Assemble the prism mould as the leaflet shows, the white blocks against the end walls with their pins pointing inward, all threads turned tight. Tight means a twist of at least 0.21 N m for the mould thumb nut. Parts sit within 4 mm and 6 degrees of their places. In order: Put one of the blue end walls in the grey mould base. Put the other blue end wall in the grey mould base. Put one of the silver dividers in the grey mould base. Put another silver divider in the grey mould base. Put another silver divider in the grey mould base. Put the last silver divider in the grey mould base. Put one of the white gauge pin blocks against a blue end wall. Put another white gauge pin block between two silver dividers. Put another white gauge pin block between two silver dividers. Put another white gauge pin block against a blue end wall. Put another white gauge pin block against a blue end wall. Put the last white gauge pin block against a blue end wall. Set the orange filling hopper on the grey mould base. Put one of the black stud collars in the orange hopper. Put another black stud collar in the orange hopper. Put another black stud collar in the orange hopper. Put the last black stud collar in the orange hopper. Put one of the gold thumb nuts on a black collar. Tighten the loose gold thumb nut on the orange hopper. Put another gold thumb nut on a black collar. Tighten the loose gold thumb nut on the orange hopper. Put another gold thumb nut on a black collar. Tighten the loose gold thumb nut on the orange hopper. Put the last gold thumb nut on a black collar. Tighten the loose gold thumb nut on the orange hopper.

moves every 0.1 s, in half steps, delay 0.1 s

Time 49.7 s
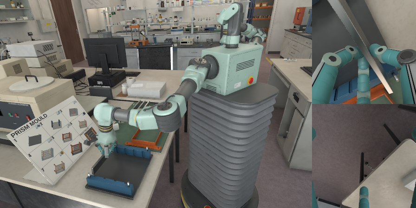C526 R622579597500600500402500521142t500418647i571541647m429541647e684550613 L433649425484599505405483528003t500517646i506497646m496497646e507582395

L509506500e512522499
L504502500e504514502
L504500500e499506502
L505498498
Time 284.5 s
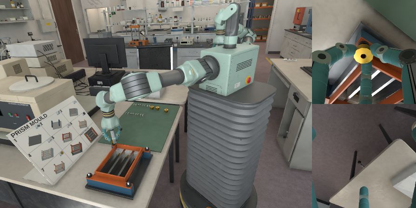C526 R610579599500600500401500512142t500418647i571541647m429541647e669550621 L435649454500600500569500573021t500519646i516488647m483495646e480558410

L501498498500558500500i479523484m529502485
L501498498500544500500
Li480525483m530500484
hold
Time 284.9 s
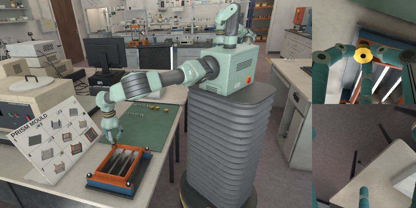C526 R610579599500600500401500512142t500418647i571541647m429541647e669550621 L435649454500600500588500548021t500518646i515487647m483496646e480558410

Li481526483m530499485
hold
L501498498500504500500t499481490i481527482m531498484
L501498498500522500500
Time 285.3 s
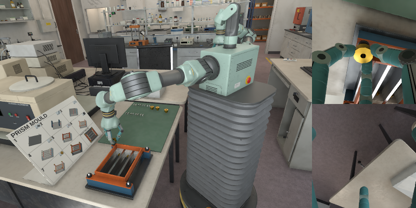C526 R610579599500600500401500512142t500418647i571541647m429541647e669550621 L435649454500600500589500545021t500518646i515487647m483496646e480558410

L500498500500544500500t499481490i481528482m531497485
L500498500500560500500
L502498501500562500500i480529481m532496484
L502498501500544500500
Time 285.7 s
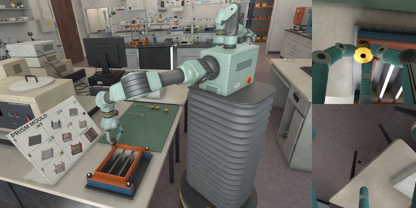C526 R610579599500600500401500512142t500418647i571541647m429541647e669550621 L435649454500600500596500527021t500518646i516488647m483496646e480558410

Lt499480490i481530481
hold
hold
Lt499485493i482523486m525499489
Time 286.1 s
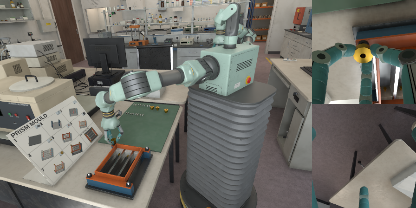C526 R610579599500600500401500512142t500418647i571541647m429541647e669550621 L435649454500600500600500510021t500518646i516487647m483496646e480557410

L502496501t500495498i494507497m508500497
Lt500501500i501500500m500499500
L502492501t500502500i502499500m499498500
L503474499t500503500i504500500m498497500
L504454505500498500500t500504500i504499500m498497500
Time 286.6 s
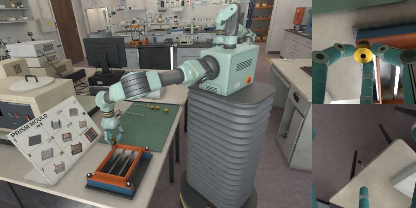C526 R610579599500600500401500512142t500418647i571541647m429541647e669550621 L435649454500600500600500509026t500521646i517486647m480496646e480557410

L516450535500480500500t500507500i506499500m494492500
L532460573500460500500m495492500
L545482604500442500500i504500500m497493500
L551496620500432500500i502501500
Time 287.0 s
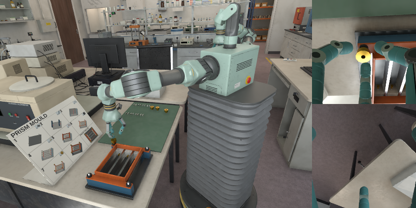C526 R610579599500600500401500512142t500418647i571541647m429541647e669550621 L438641462500600500597500523038t500527646i523485647m476488646e480556410

L552508626500428500500
L553512628500428500500
L554512627500428500500
L554512627500428500500e454582589
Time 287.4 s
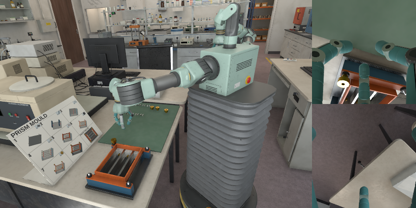C526 R610579599500600500401500512142t500418647i571541647m429541647e669550621 L446643484500600500579500561040t500528646i524486647m475486646e473568418

L554512627500426500500
L554512627500426500500
L554514627500428500500
L554514627500428500500
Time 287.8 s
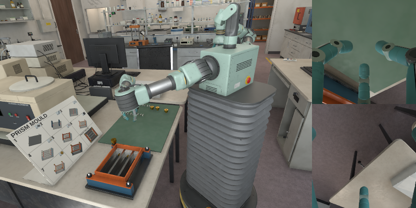C526 R610579599500600500401500512142t500418647i571541647m429541647e669550621 L456646506500600499545500589040t500528646i524486647m475486646e466582434

L554514627500428500500
L554514627500426500500
L552514626500428500500
L552514626502428501500e502532632
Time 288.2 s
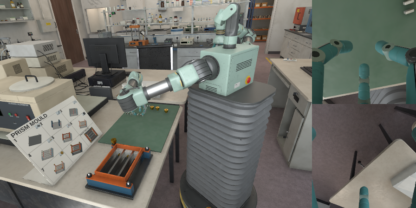C526 R610579599500600500401500512142t500418647i571541647m429541647e669550621 L465649529500600499503501600040t500528646i524486647m475486646e462593456

L552514626502428501500e505512631
L553512624502428501500e509498631
L551512620500430500500e515492629
L549514615500434500500e520490623
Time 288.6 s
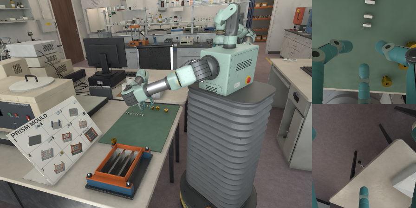C526 R610579599500600500401500512142t500418647i571541647m429541647e670550621 L473652551500600500461500592040t500528646i524486647m475486646e463597479

L543514605500438500500e526492612
L538514592502446501500e529496596
L530512569502458501500e526498572
L521510547502472501500e521500551
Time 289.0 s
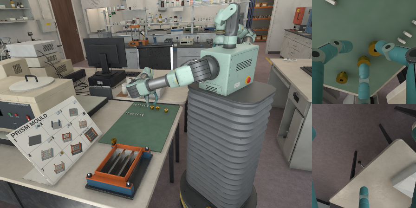C526 R610579599500600500401500512142t500418647i571541647m429541647e670550621 L481654570500600499431501572040t500528646i524486647m475486646e467596499

L510506523
hold
L500500500500498500500
hold
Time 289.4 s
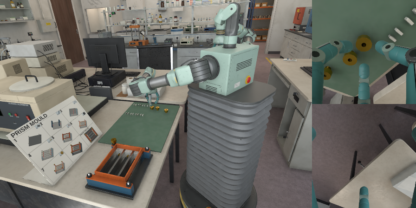C526 R610579599500600500401500512142t500418647i571541647m429541647e670550621 L483656574500600500425500566040t500528646i524486647m475486646e469596505

hold
L498514495503500499500
L496530494
L496542494
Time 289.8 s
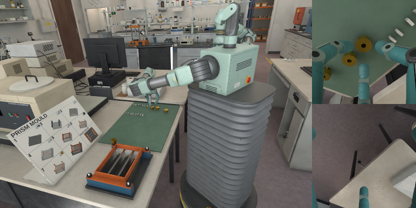C526 R611579599500600500401500512142t500418647i571541647m429541647e670550621 L483657574500600500424500565040t500528646i524486647m475486646e469596505

L498538495
L501524498
hold
L501500498
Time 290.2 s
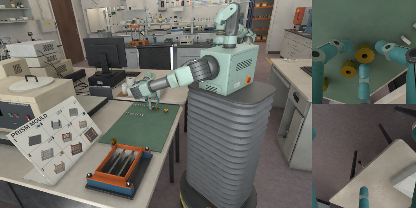C526 R610579599500600500401500512142t500418647i571541647m429541647e670550621 L482664574500600500424500565040t500528646i524486647m475486646e471600504

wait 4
L497498496
hold
hold
hold
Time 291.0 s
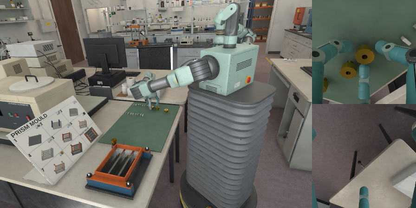C526 R610579599500600500401500512142t500418647i571541647m429541647e670550621 L482664574500600500424500565040t500528646i524486647m475486646e471600504

Lt500496500i496503499m503502500
Lt500489500i490506499m510505500
Lt500493498i489506496m510505497
Lt500498500i498501500m502501500
Lt500497499i497502499m504503498
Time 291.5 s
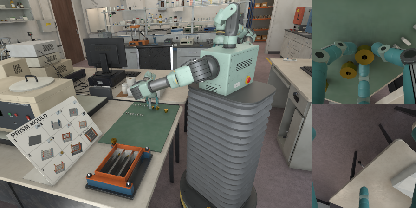C526 R610579599500600500401500512142t500418647i571541647m429541647e670550621 L482664574500600500424500565025t500521646i517490646m481489647e471600504

Lt500483493i482510491m519511490
Lt500473485i469518478m532519477
Lt500470481i465520471m537521470
L499494497
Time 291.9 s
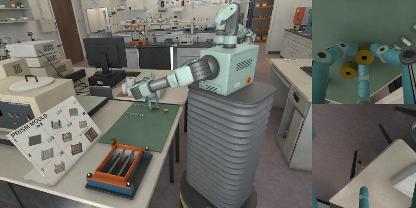C526 R610579599500600500401500512142t500418647i571541647m429541647e670550621 L482664574500600500424500565022t500519646i516492645m482490646e471600504

L499486497i466518472m536522470
L500474496500498500500t500472483
L499458484500492500500
L499446468500482500500
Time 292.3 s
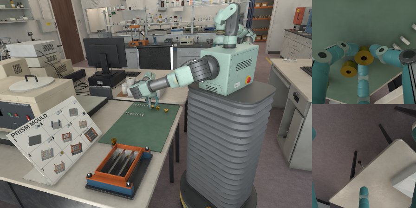C526 R610579599500600500401500512142t500418647i571541647m429541647e670550621 L482662574500600500424500565021t500518645i516492645m483489646e470599504

L494442436500464500500
L491448408500446500500
L488460384500434500500i465517472m535523470
L486472374500430500500
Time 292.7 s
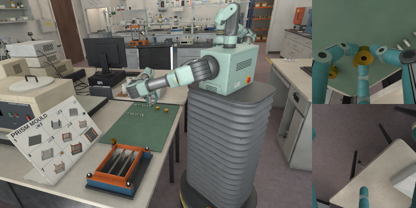C526 R610579599500600500401500512142t500418647i571541647m429541647e670550621 L481653565500600501413500550021t500518645i516492645m483489646e466596495

L487482372498428499500
L487488372498426499500
L489490373498426499500
L489490373498426499500
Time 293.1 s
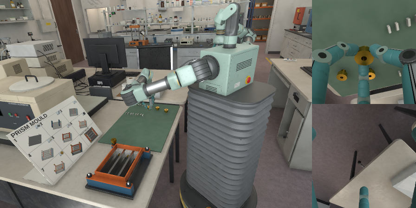C526 R610579599500600500401500512142t500418647i571541647m429541647e670550621 L479650543499600501400499509021t500518645i515492645m483489646e462596474

L489490373500426500500
L489490373500426500500
L487490372500426500500i465516472
L487490372498426499500
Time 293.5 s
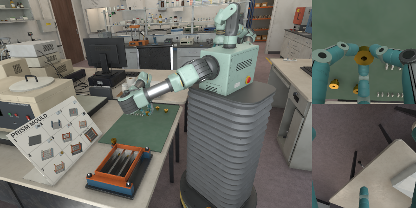C526 R610579599500600500401500512142t500418647i571541647m429541647e670550621 L477648521499600501407500464021t500518645i515492645m483489646e464595452

L489490373499426497500
L489490373498426499500
L489490373498426499500
L488488375498426499500
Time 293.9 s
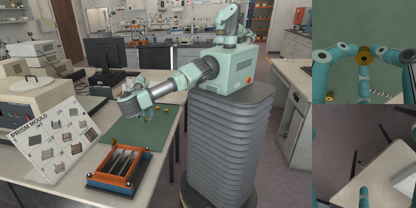C526 R610579599500600500401500512142t500418647i571541647m429541647e670550621 L474647498500600500431500427021t500518645i515491645m482490646e469584428

L490488376500426500500
L490486376500426500500
L490486376500426500500
L488488375500426500500
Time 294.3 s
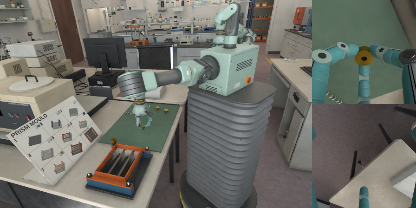C526 R610579599500600500401500512142t500418647i571541647m429541647e669550621 L472646476500600499469499405021t500518645i515491645m482490646e477555414

L486488374502426501500
L487490372500426500500
L487488372500426500500
L488490375500426500500
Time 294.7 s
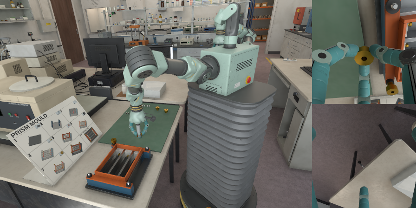C526 R610579599500600500401500512142t500418647i571541647m429541647e670550621 L470644454500600500514500401021t500518645i515491645m482490646e488535408

L488488375499426502500t500473484
L488488375499426502500
L489488373500428500500
L489490373500428500500
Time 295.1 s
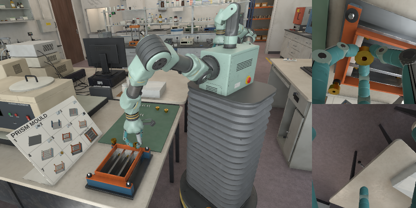C526 R610579599500600500401500512142t500418647i571541647m429541647e669550621 L468643432500600500556500417021t500518645i515491645m482490646e499528403

L489490373498428499500
L490490376498428499500
L490492380500430500500e537516472
L490496387499434502500e530522473
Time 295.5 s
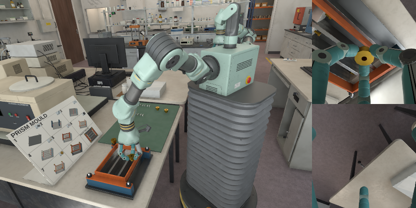C526 R610579599500600500401500512142t500418647i571541647m429541647e669550621 L466642410500600500586499449021t500518645i515491645m482490646e507527398

L492502397499440502500
L492508410497448501500
L495514435500462500500
L497518458500476500500
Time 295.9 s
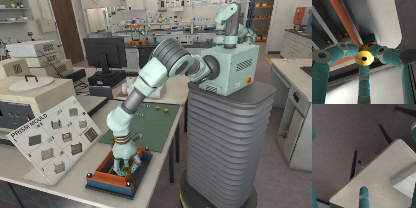C526 R610579599500600500401500512142t500418647i571541647m429541647e669550621 L464642391500600500599500485021t500518645i515491645m482490646e511531394

L499512479500488500500
hold
hold
hold
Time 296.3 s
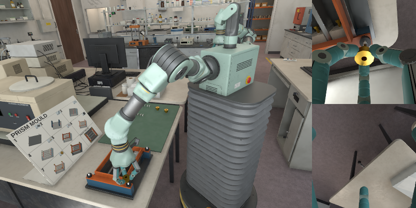C526 R610579599500600500401500512142t500418647i571541647m429541647e669550621 L463645386500600500600500496021t500518645i515491645m482490646e511535393

hold
L503498499
L504502500
L509510505
L509516505501500503500
